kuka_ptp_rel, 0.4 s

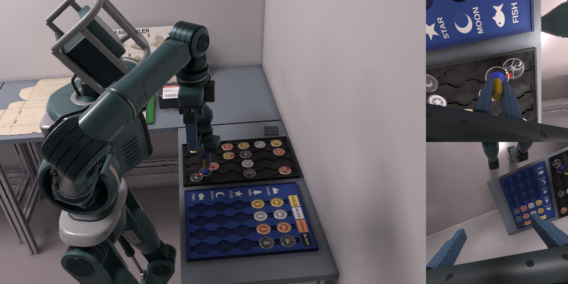R joints 157 36 -112 101 -36 102 -120, 318 -152 518, 0 0 -100, 0 100 0, 110. L joints 80 70 -112 137 -117 72 -32, 278 253 72, 1 1 -100, -97 25 -1, 15. Torso joints 456. Base. Camera 437 -905 1059, -9 79 -61, 100 8 -4

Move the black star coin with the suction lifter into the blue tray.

R: PTP_REL {A1 -0.05, A2 0.07, A3 -0.04, A4 0.14, A5 -0.06, A6 -0.11, A7 0.01}
L: PTP_REL {A1 0.08, A2 -21.16, A3 4.34, A4 -9.52, A5 5.33, A6 2.98, A7 1.62}
L: GRIP(0.2)
